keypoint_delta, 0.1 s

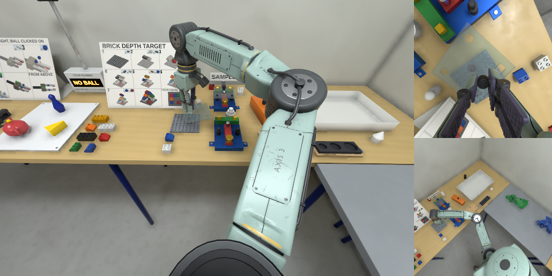R -67 373 556, -1 100 0, -60 0 -80, 18. Base. Camera 484, 0 70 71, 100 0 0

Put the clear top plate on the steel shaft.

R526499500496500481508500519 B500500500
